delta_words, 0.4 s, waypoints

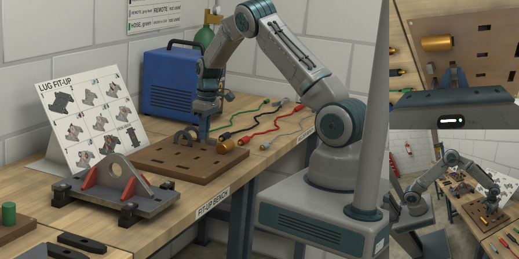R 71 626 2053, 0 100 0, -46 0 -89, 15. Base. Camera 1524, 2 29 96, 100 -6 0

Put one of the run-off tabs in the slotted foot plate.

R left 21 up 31 near 83 close 15 B500500500
